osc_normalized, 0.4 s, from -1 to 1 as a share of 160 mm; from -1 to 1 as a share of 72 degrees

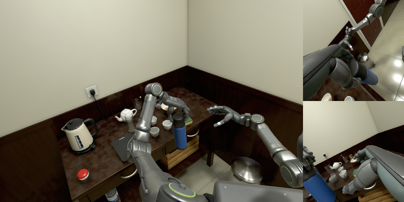R 817 94 178, -16 93 -34, 91 27 30, 105, tips 18 -6 148, 25 117 149, 5 117 149, -15 118 145, -33 117 126. L 685 307 260, 5 -5 -100, -24 97 -6, 64, tips 18 -15 148, 25 -97 149, 5 -98 149, -15 -90 145, -33 -93 130. Camera -99 237 904, 81 23 -54, 20 -97 -11

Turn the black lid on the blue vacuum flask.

[-0.066, -0.211, -0.442, 0.102, 0.071, -0.140, -0.84, 0.000, 0.000, 0.000, 0.000, 0.000, 0.000, 0.000, 0.000, 0.000, 0.000, 0.000, 0.000, 0.000, 0.000, 0.000, 0.194, -0.442, -0.305, -0.005, -0.004, -0.127, 0.14, 0.000, 0.000, 0.000, 0.000, 0.000, 0.000, 0.000, 0.000, 0.000, 0.000, 0.000, 0.000, 0.000, 0.000, 0.000]
